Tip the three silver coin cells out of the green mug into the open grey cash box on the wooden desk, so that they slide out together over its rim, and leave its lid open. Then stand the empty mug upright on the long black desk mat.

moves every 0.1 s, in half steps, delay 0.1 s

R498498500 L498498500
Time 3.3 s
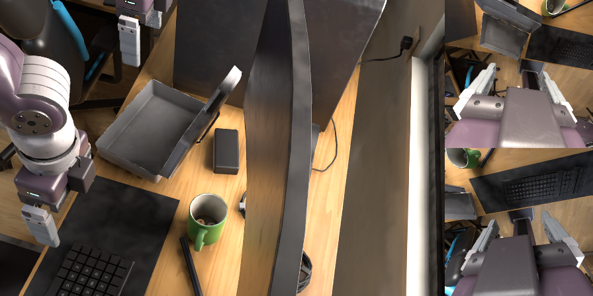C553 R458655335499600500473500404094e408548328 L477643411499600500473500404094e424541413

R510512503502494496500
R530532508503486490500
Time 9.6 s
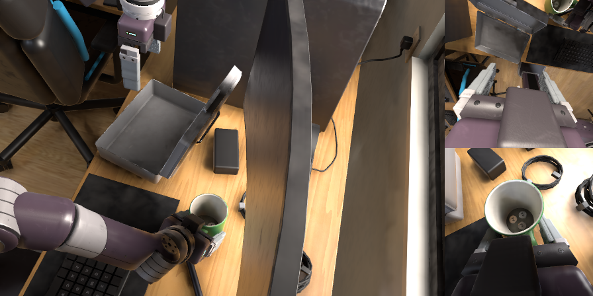C553 R513731370540568561584500445077e434650329 L477658411499600500473500404094e424556413

R496498500500500500490
hold
hold
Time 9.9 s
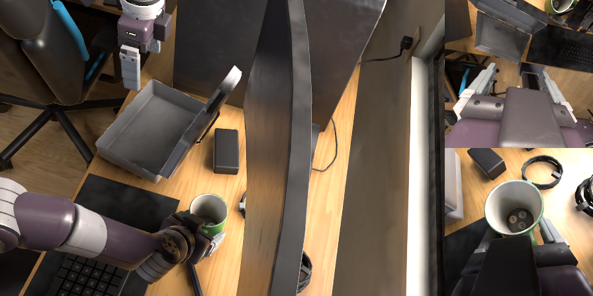C553 R513731370540568561583500445077e434650329 L477658411499600500473500404094e424556413

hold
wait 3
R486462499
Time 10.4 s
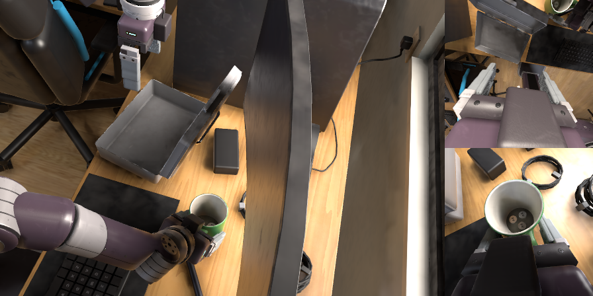C553 R513731370540568561583500445077e434650329 L477658411499600500473500404094e424556413

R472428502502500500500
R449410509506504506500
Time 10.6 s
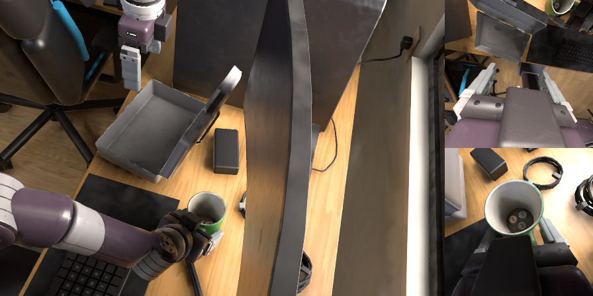C553 R511727370540568561583500445078e433647329 L477658411499600500473500404094e424556413

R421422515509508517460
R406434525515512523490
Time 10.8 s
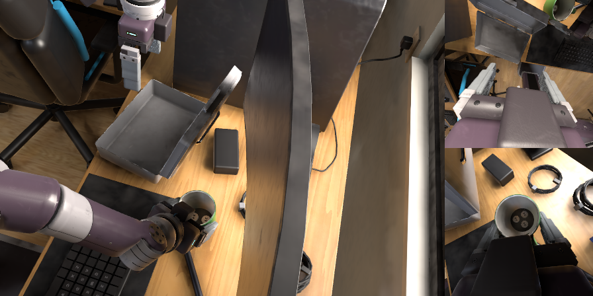C553 R505718371540568561582504442081e431636329 L477658411499600500473500404094e424556413

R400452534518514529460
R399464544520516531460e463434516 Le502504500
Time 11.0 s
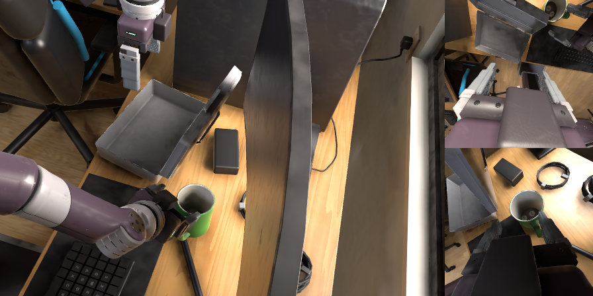C553 R495712373538568563578514438082e426625330 L477658411499600500473500404094e424556413

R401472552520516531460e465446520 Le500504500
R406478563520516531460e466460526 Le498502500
